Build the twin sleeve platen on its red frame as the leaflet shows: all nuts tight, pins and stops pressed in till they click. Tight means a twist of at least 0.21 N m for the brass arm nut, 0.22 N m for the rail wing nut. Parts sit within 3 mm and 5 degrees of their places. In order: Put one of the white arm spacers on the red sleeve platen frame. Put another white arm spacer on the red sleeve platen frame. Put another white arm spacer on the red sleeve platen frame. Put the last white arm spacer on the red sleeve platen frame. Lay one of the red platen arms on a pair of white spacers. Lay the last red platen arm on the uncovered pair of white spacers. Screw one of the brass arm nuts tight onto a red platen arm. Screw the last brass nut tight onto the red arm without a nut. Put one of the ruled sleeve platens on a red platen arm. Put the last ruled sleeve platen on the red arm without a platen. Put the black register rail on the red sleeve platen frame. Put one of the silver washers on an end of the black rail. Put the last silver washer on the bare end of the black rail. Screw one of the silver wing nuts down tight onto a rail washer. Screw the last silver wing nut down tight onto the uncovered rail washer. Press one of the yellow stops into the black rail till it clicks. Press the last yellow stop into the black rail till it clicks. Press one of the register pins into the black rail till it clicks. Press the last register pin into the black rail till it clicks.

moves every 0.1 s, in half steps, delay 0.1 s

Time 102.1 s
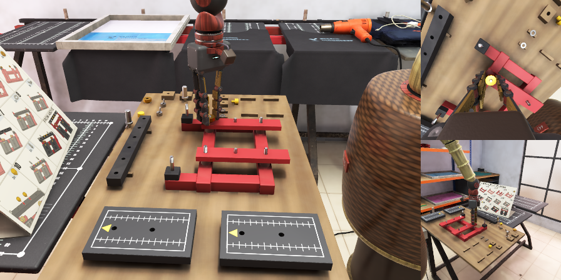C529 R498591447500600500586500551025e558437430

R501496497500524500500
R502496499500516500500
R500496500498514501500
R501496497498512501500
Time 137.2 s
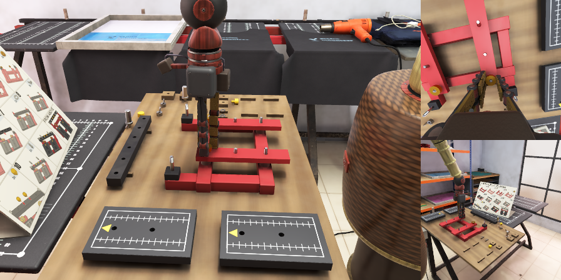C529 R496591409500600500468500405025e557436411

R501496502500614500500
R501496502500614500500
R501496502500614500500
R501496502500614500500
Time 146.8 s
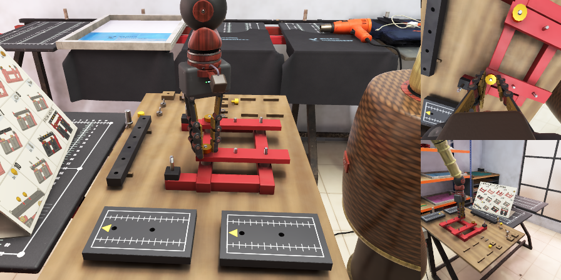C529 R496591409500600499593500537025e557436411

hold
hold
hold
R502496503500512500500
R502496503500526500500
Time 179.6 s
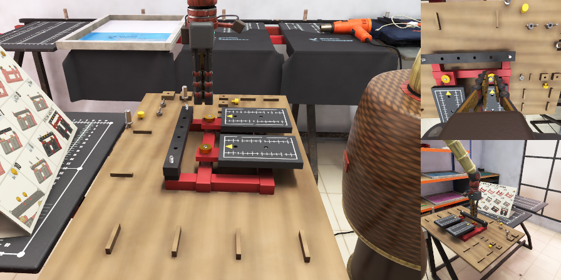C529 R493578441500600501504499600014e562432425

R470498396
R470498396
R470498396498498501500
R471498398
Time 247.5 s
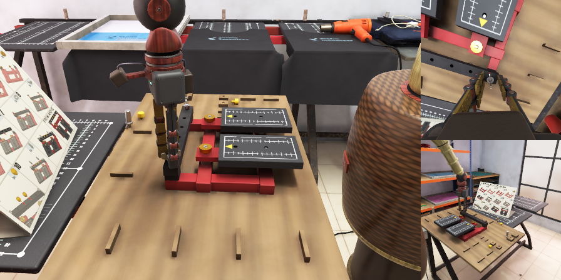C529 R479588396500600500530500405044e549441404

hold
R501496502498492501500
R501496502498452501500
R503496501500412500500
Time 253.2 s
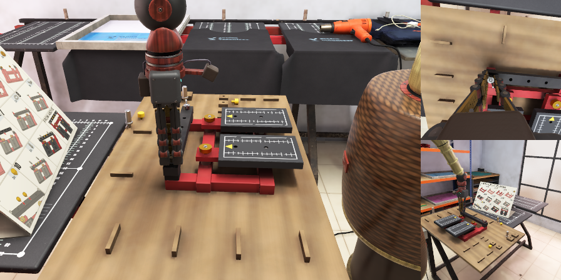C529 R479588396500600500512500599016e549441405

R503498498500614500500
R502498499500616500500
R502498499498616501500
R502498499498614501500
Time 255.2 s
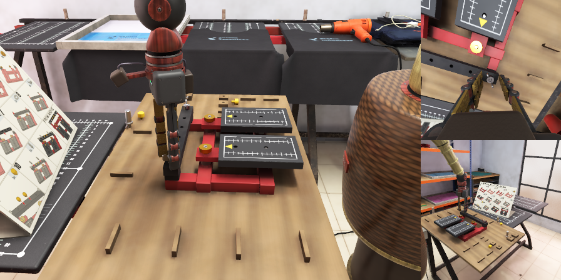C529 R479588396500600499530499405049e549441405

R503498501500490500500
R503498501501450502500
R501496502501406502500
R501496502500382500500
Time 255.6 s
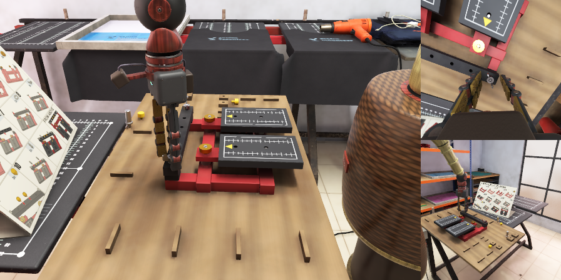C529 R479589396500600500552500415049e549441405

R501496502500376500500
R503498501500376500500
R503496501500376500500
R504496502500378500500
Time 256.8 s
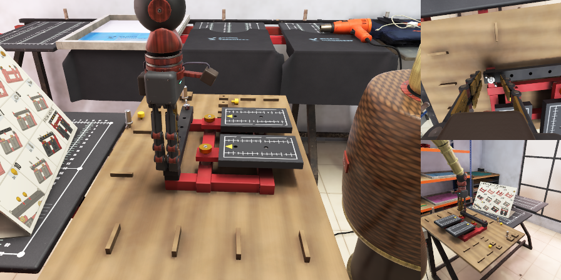C529 R479589396500600500490500599049e549441404

R501496502498378501500
R501496502498378501500
R502496503500376500500
R504496502500376500500
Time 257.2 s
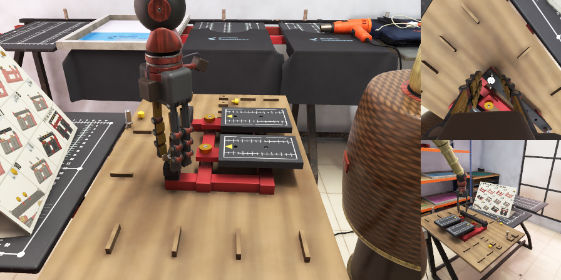C529 R479588396500600499416500554049e549441405

R503498501500376500500
R503496501501378502500
R503496501501378502500
R503496501498376501500
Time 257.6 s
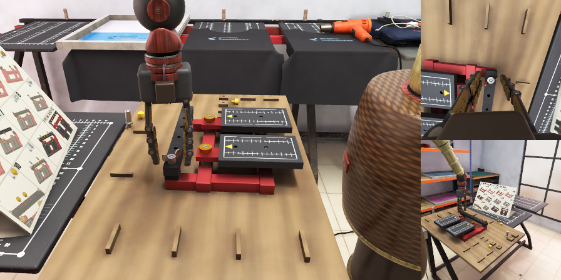C529 R479589396500600500405500468049e549441404

R503498501498376501461
R501496502500378500500
R502496503500386500500
R503496501500426500500
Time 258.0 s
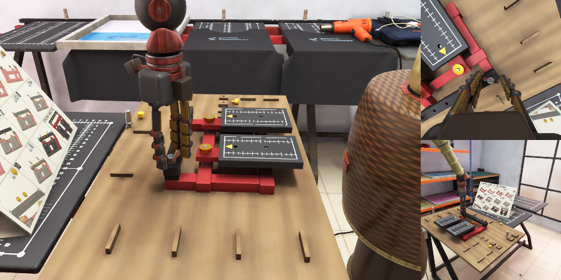C529 R479588396500600500466500406049e549441405

hold
hold
hold
hold
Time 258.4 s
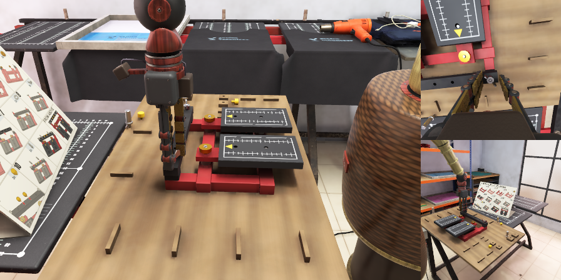C529 R479589396500600500487500401035e549441404

hold
R500496500
hold
hold
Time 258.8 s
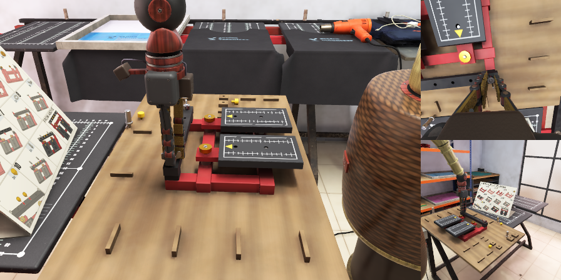C529 R480589396500600500487500401016e549442405

R500496500498550501493
R500496500498600501500
R500496500500622500500
R500496500500624500500
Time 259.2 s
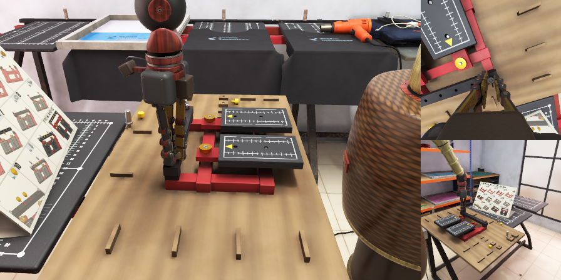C529 R479589396500600499445500416016e549442405

R501496502500624500500
R501496502500624500500
R501496502500622500500
R501496502500622500500
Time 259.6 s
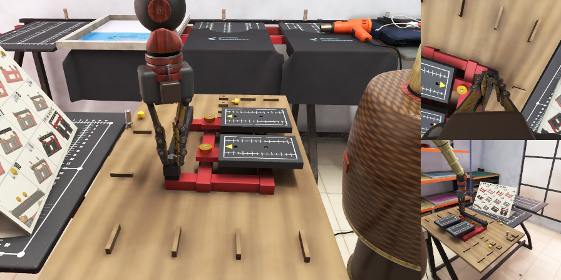C529 R479589396500600500400500491016e549441405

R504496502500624500500
R504496502500624500500
R504496502500624500500
R504496502499624498500
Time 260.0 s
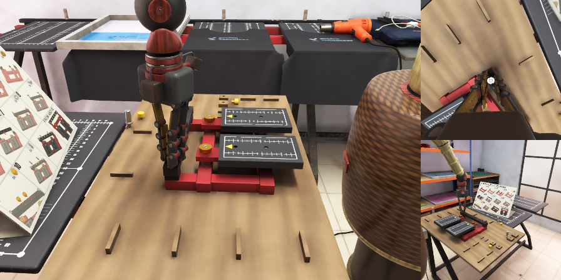C529 R479589396499600500431500572016e549441405

R506496501499624498500
R506496501499624498500
R506496501499624498500
R504496500500622500500
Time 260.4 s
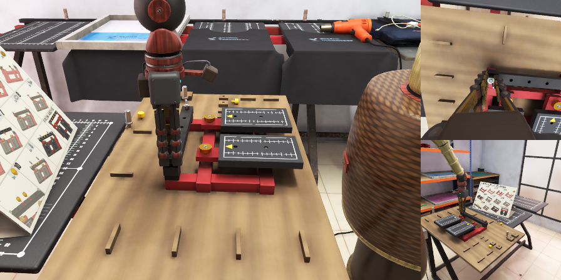C529 R479589396500600500514500599016e549441405

R504496500500622500500
R504496500497624499500
R504496500497624499500
R503496498500624500500
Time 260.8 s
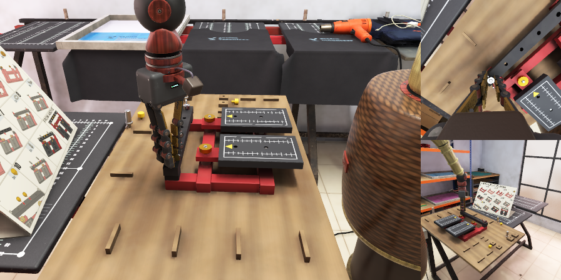C529 R479589396500600500586500551016e549441405

R503496498500624500500
R503496498498624501500
R503496498498624501500
R503496498498624501500
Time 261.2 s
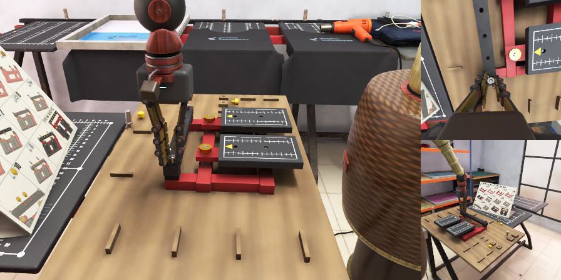C529 R479589396500600500594500465016e549441405

R501496497498622501500
R501496497498614501533
R501496497498574501500
hold
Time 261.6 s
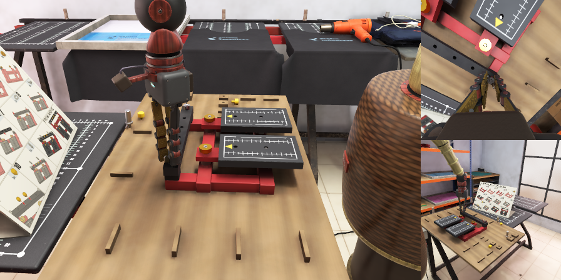C529 R479589396500600500537500407016e549442405

R502496499500504500500
R502496499500500500500
hold
R502496503
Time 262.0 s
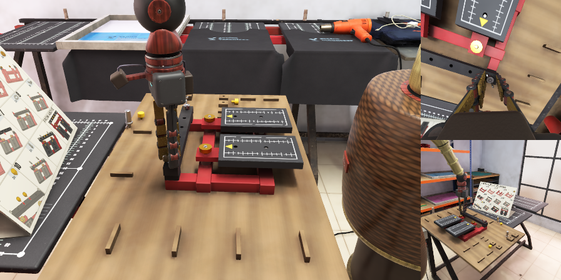C529 R479589396500600500531500405035e549442404

hold
hold
hold
R503496501500492500500
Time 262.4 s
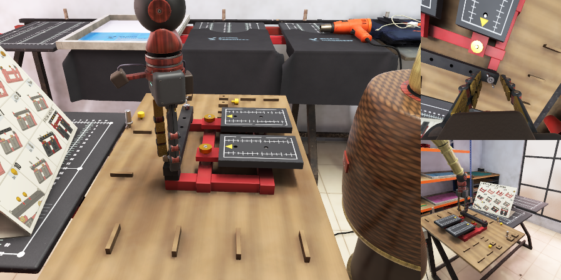C529 R479589396500600500531500405049e549442404

R503496501500454500500
R501496502498412501500
R501498502498390501500
R504498502500386500500
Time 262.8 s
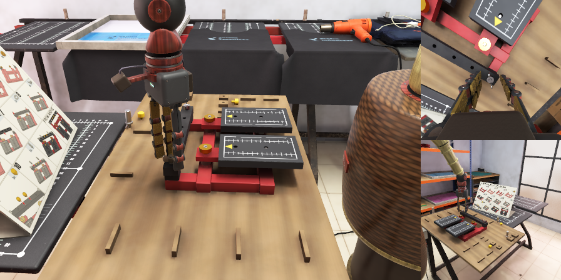C529 R479589396500600499568500426049e549442405

R504496502500384500500
R503496501500386500500
R501496502500386500500
R503496501500386500500
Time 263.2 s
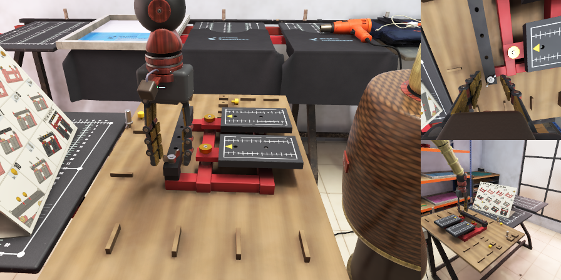C529 R479589396500600500600500501049e549442404

R503496501498386501500
R503496501498386501500
R502496503500386500500
R502496503500386500500
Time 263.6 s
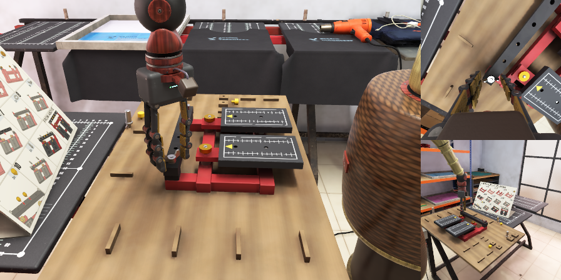C529 R479589396500600499566500575049e549441405

R501498502500386500500
R503498501500384500500
R503496501500384500500
R503496501498386501500
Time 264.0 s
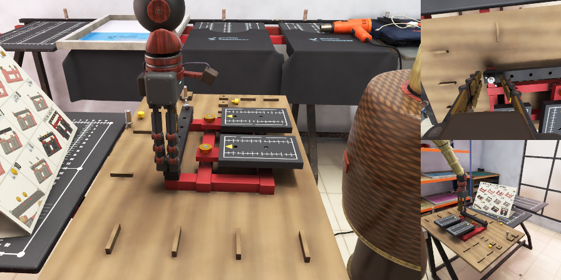C529 R479589396501600500488500599049e549442404

R501496502498386501500
R502496503501386502500
R501496502501386502500
R503498501500386500500
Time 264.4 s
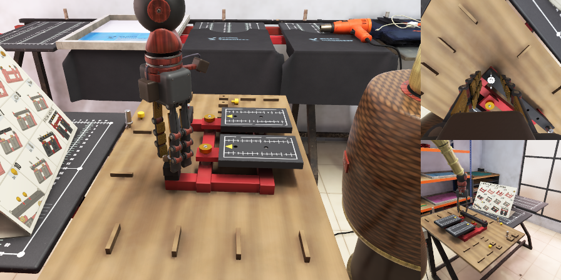C529 R479589396500600500419500558049e549442404

R503498501500386500500
R503496501498386501500
R503496501498386501500
R504496502500386500500
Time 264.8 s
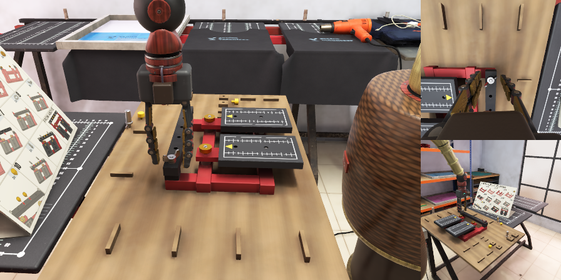C529 R479589396500600499402500479049e549442405

R502496503501386502500
R501496502500386500460
R503496501500386500500
R503496501498392501500
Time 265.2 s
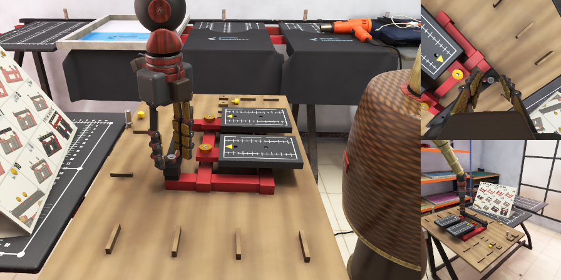C529 R479589396500600500450500413049e549442404

R503496501498432501500
R504496502500474500500
hold
hold
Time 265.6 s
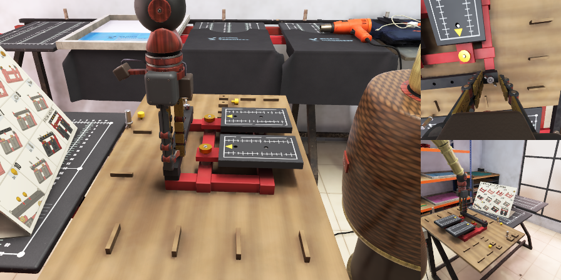C529 R479589396500600500489500401033e549442405

R500498500
hold
R500496500
hold
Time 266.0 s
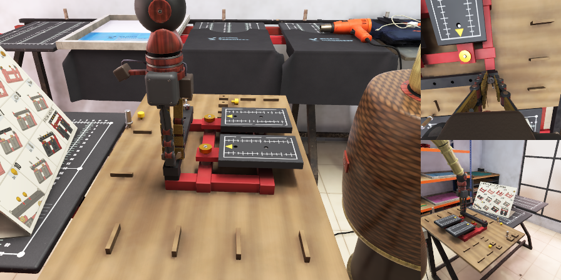C529 R480589396500600500489500401016e549442405

hold
R500496500498548501500
R500496500498594501500
R500496500500614500500
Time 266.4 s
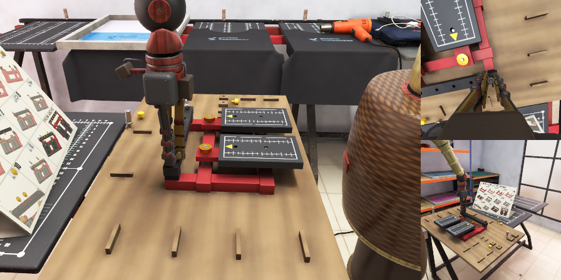C529 R479589396500600499458500409016e549442405

R500496500500616500500
R501496502500616500500
R501496502500616500500
R501496502500616500500
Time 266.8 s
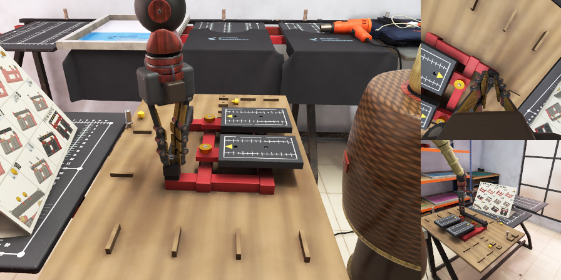C529 R479589396500600500405500470016e549442405

R501496502500616500500
R503496501500614500500
R503496501500614500500
R504496502500614500500
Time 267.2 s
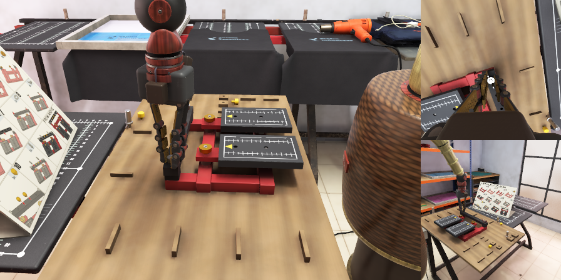C529 R479589396500600500414500551016e549442405

R504496502499616498500
R504496502499616498500
R506496501499614498500
R506496501500614500500
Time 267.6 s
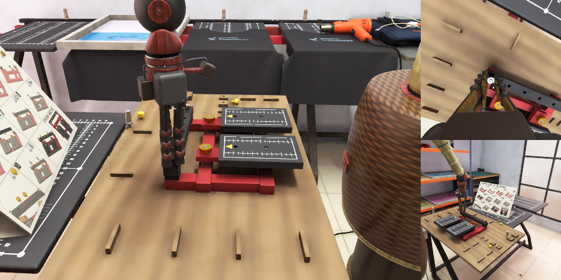C529 R479589396500600500480500598016e549442405

R504496500500616500500
R504496500499616498500
R504496500497614499500
R504496500498614501500
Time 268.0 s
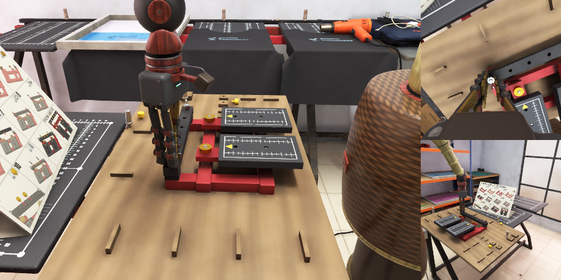C529 R479589396500600500559500581016e549442405

R504496500500616500500
R503496498499616498500
R503496498497614499500
R503496498498614501500
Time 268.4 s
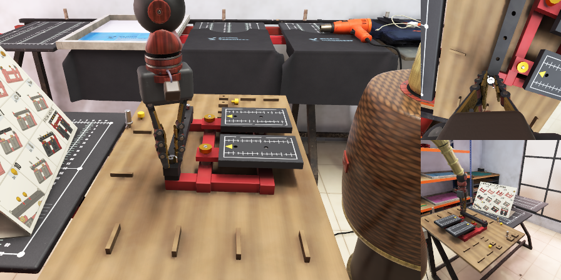C529 R479589396500600500599500510016e549442405

R503496498498616501500
R503496498500616500500
R503496498500614500500
R502496499498614501500
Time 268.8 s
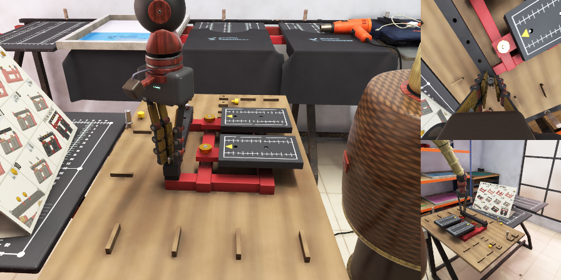C529 R479589396500600500574500433016e549442404

R502496499498608501533
R502496499500568500500
R502496499500526500500
hold
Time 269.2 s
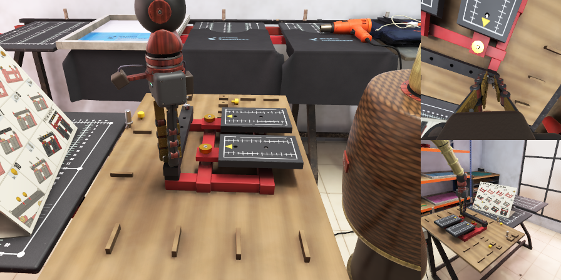C529 R479589396500600500531500405016e549442405

hold
hold
hold
hold
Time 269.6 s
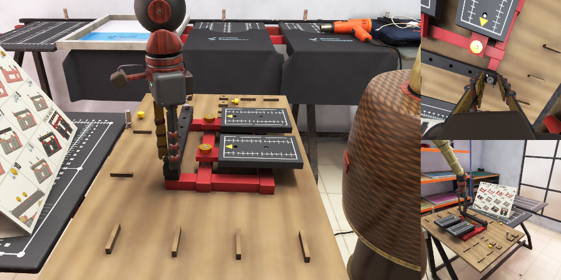C529 R479589396500600500531500405042e549442404

R501498502
hold
R501498502500492500500
R503498501500450500500
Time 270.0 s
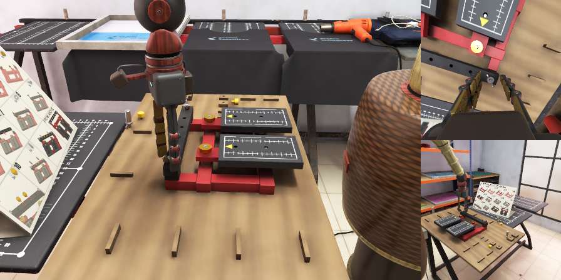C529 R479589396500600500533500406049e549442404

R503498501498406501500
R503498501498382501500
R501498502500376500500
R501498502500376500500
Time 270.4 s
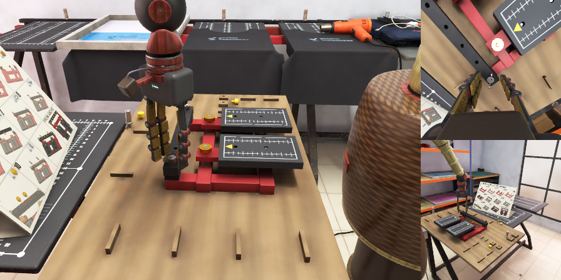C529 R479589396500600500590500456049e549442404

R503498501498378501500
R503496501498378501500
R504494502500376500500
R502494503500376500500
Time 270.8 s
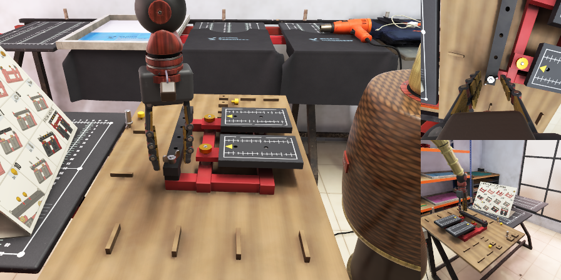C529 R479589396500600500590500543049e549442405

R501496502500376500500
R501498502500378500500
R503498501500378500460
R503498501498378501500
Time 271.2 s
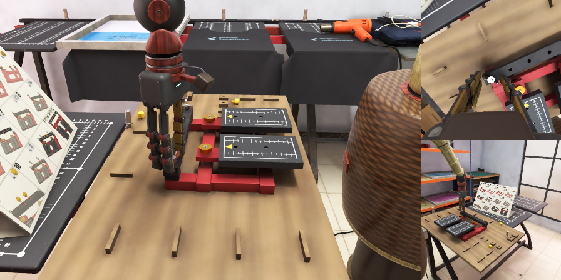C529 R479589396500600500523500597049e549442404

R503498501498384501500
R501498502500426500500
R501498502500472500500
hold
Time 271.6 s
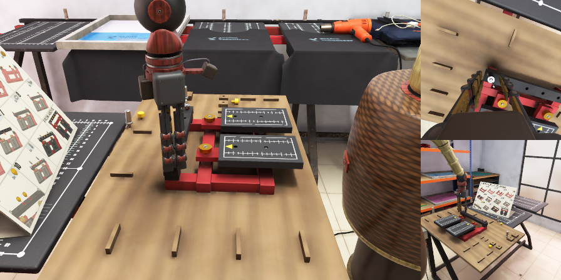C529 R479589396500600500469500595035e549442404

hold
hold
hold
hold
